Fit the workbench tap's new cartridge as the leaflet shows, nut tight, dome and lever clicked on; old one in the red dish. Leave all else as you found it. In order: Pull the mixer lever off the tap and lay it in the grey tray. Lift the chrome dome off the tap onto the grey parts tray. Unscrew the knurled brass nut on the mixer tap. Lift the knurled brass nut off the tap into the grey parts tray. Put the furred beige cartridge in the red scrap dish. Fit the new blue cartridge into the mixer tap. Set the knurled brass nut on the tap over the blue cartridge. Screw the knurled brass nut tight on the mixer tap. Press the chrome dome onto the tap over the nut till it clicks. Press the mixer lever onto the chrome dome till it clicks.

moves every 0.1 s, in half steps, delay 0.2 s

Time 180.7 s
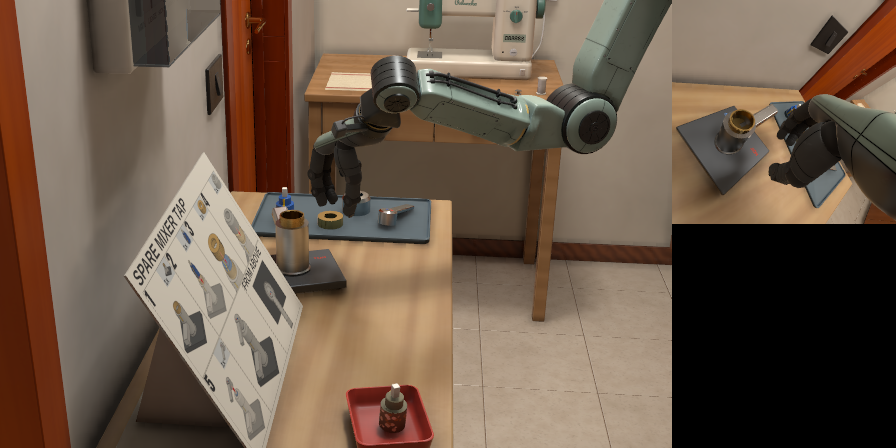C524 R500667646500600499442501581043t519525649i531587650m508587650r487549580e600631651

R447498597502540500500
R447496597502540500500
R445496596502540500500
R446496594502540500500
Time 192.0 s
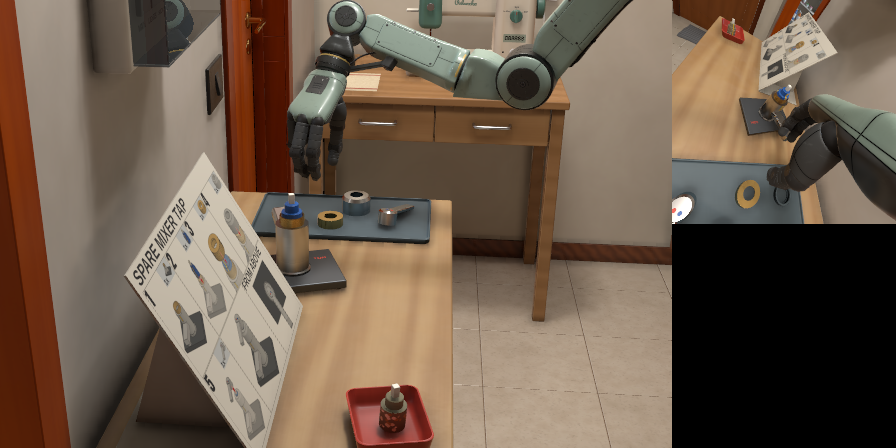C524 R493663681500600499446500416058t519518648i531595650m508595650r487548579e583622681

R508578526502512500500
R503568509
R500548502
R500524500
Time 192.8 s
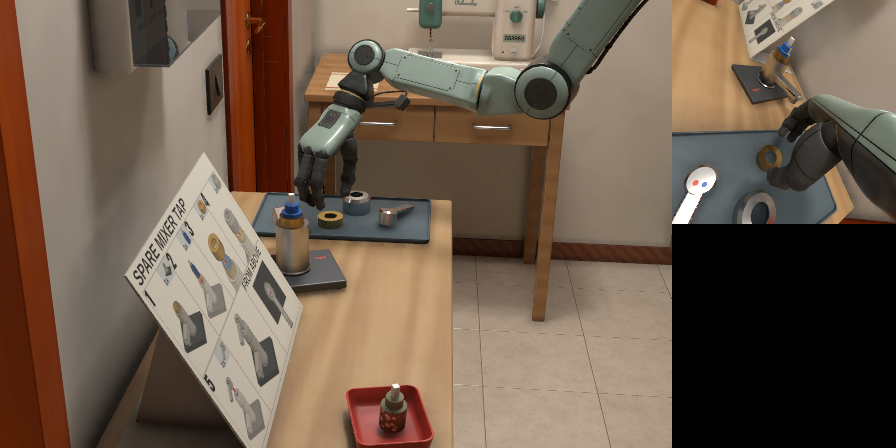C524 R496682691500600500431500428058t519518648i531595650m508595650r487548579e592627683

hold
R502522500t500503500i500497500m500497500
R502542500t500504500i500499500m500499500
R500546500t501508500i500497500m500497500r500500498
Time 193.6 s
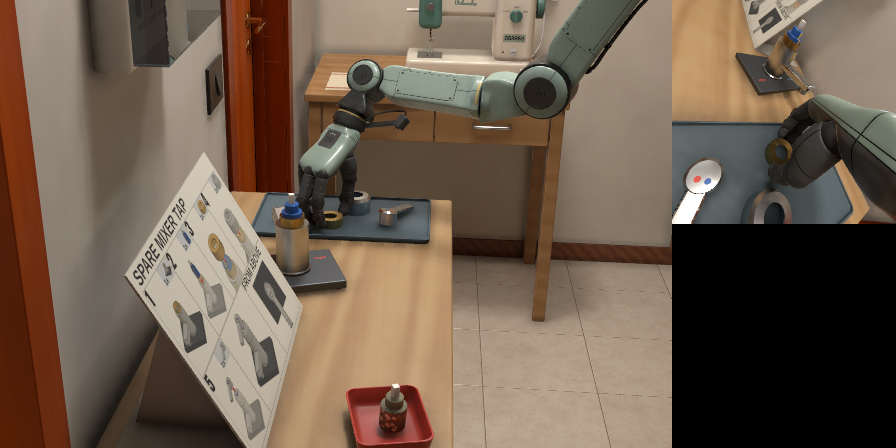C524 R496693691501600500431500428049t520523648i530592650m508592649r487548579e592627683

R502500500i500501500
Rt500501500i500499500m500499500
Rt500504500i500495500m500496500
Rt500505500
Rt500504500i500495500m500496500
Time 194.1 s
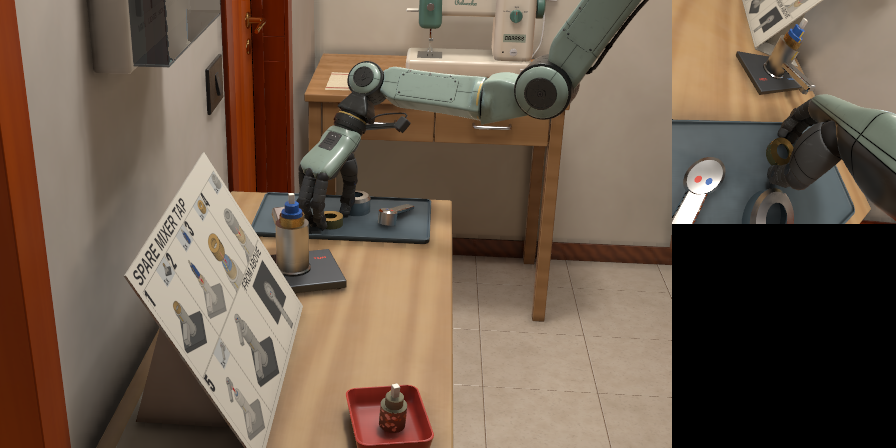C524 R496693691500600500431500428051t520521648i530591650m508591649r487548579e592627683

Rt500499500i500499500m500499500
Rt500506499i500497499m500497499r500500499
Rt501514498i499494499m500494499r500500496
Rt502521496i499491499m500492498
Ri499491499m500492498r500500496
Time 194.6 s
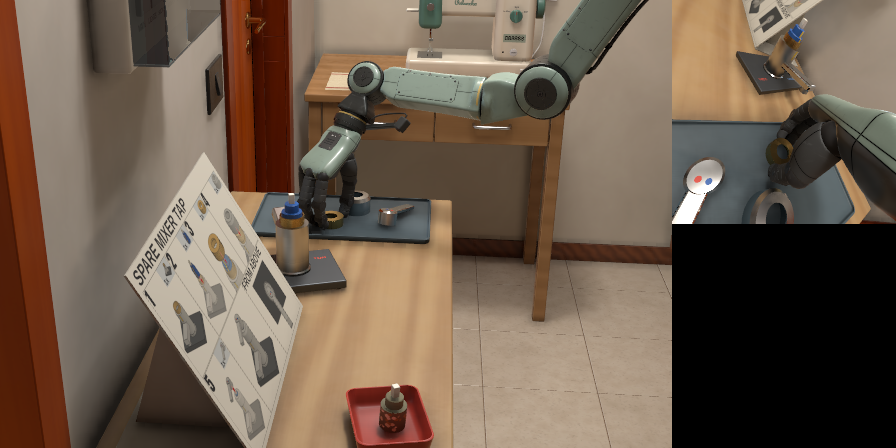C524 R496693691500600500431500428044t520524649i531586650m508588650r487548579e592627683

Rt501520496i499489498m500489497r500500497
Rr500500497
Rr500501497
Rr500501497
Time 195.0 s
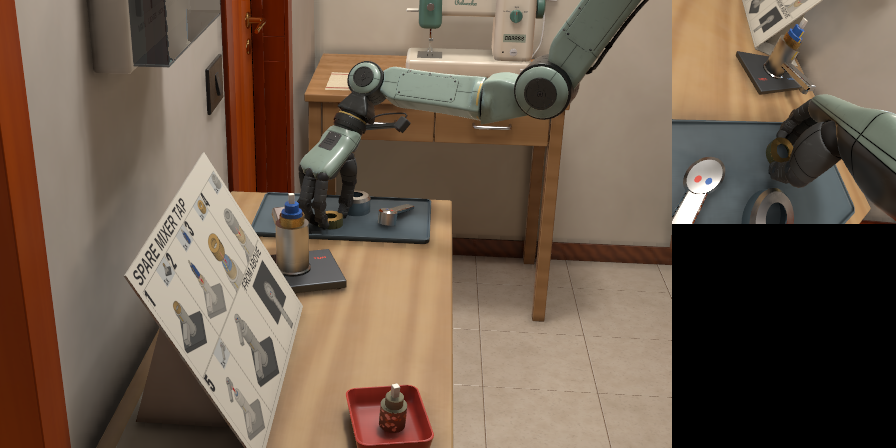C524 R496693691500600500431500428041t520527648i531586650m508587650r487548574e592627683

R500496500
R500472500r500501497
R500446500
R498420498
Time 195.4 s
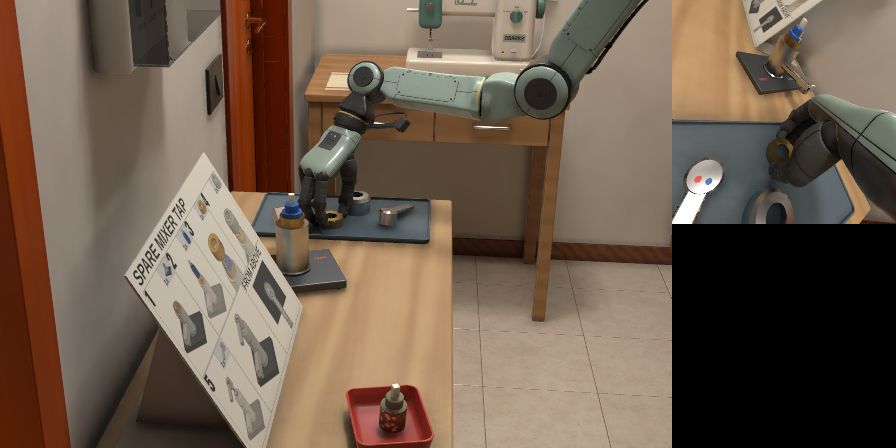C524 R496693691500600500431500428040t520526649i531585650m508586650r487549571e592627683

R497406491500496500500t502520495r500501498
R491412468498482500500
R483426442498466500500
R477442421500452498500
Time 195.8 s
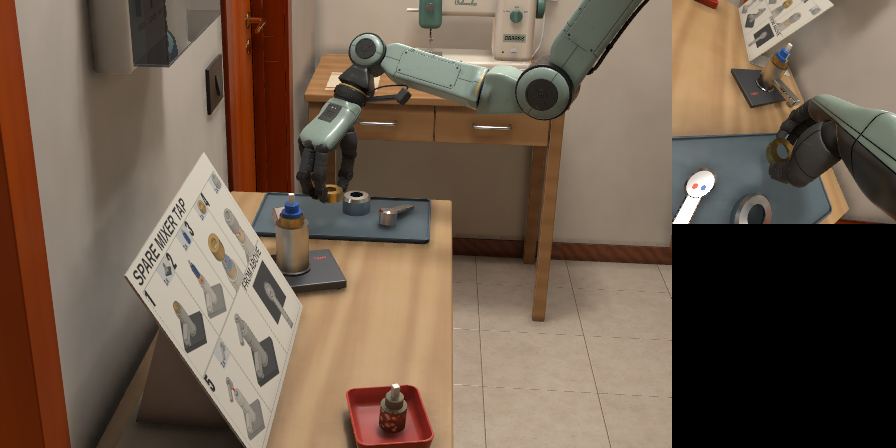C524 R496676690499600501432500427040t520526649i531585650m508586650r486551568e592627683

R472452410500446498500
R471458406498446498500
R473458406498446500500
R473456406498444500500
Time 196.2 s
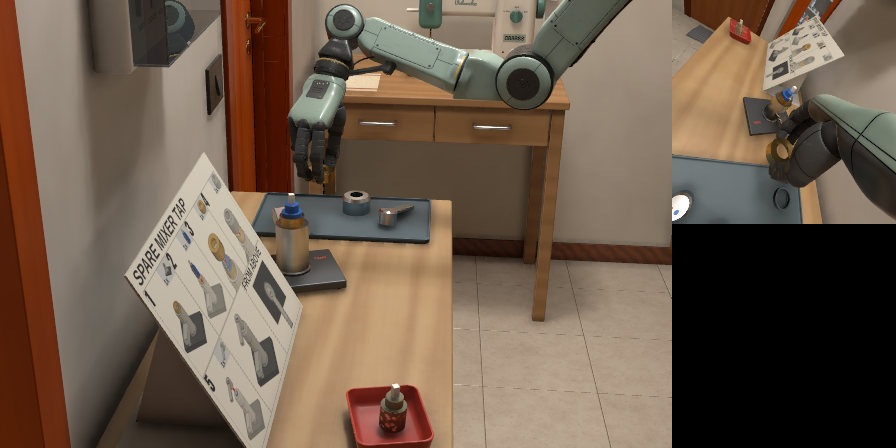C524 R492663675500600501459500409040t520526648i531585650m508586650r486551567e581621680

R473456406498444500500
R473456406500446500500
R474462411500450500500
R480492428498458500500
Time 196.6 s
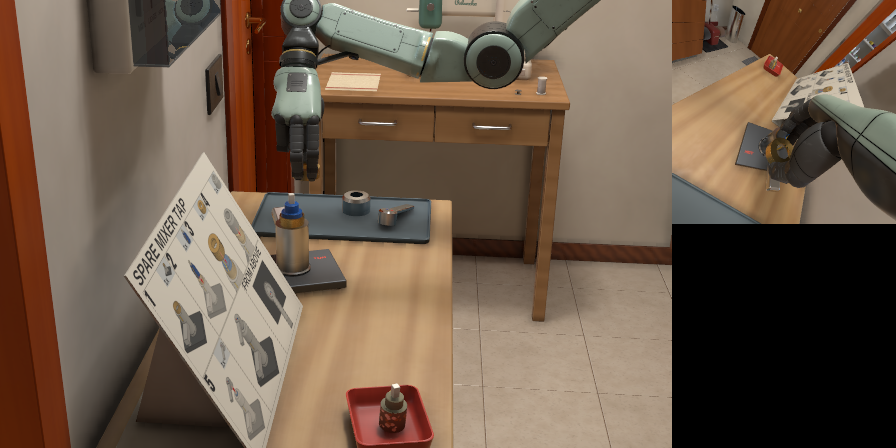C524 R486653654500600500501500400040t520526648i531585650m508586650r486551567e565609673

R486526449498470500500
R494542475500486500500
R499540494
R500524502
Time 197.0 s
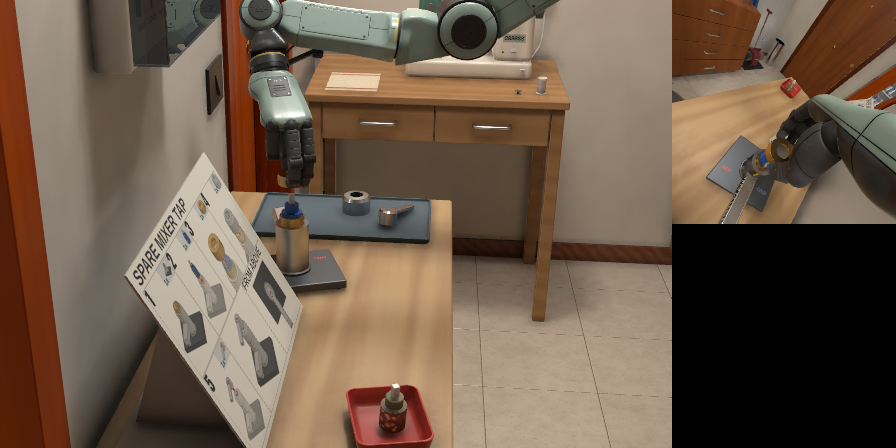C524 R481652637500600500532500405040t520526648i531585650m508586650r486551567e552594665

hold
hold
hold
R502512500
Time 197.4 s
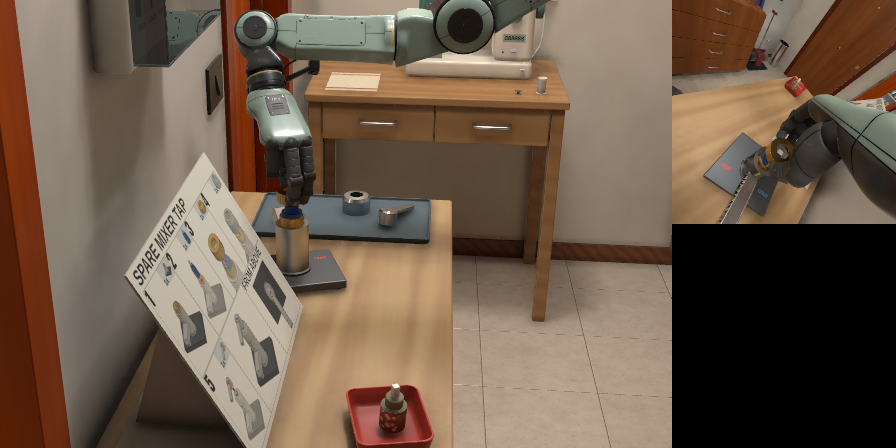C524 R481658637500600500534500406040t520526648i531585650m508586650r486551567e551593664

R502524502
R502526502
R500522500
R500522500
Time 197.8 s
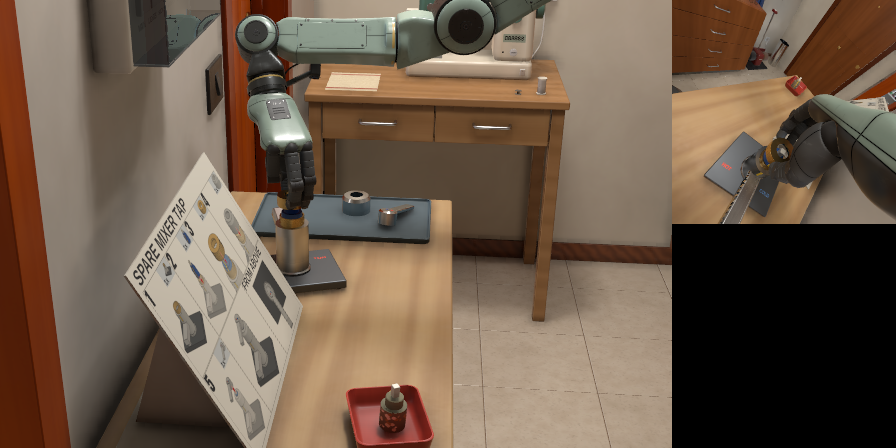C524 R481660637500600500534500406040t520526648i531585650m508586650r486551567e551593664

R500518500
R500510500
R502504500
hold
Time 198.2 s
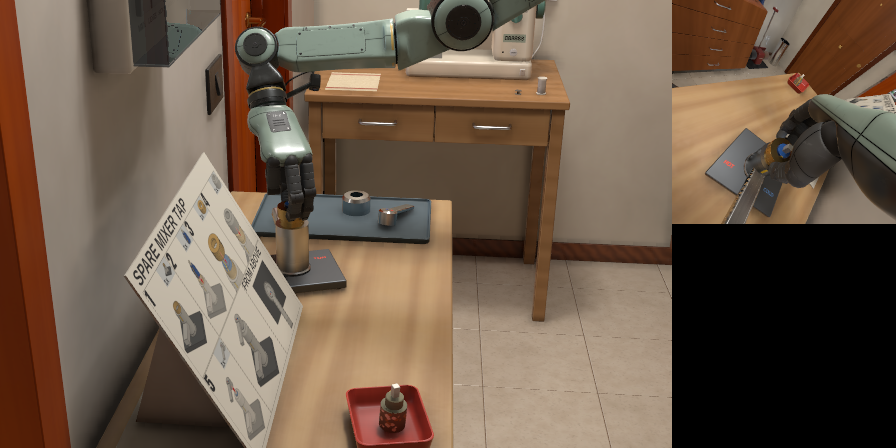C524 R481665637500600500534500406040t520526648i531585650m508586650r486551567e550591664

hold
R500504500500514500500t502518496i499491498m500492498r500501500
R500504500500532500500t502517497
R500504500500542500500t501515497i499492498m500493498
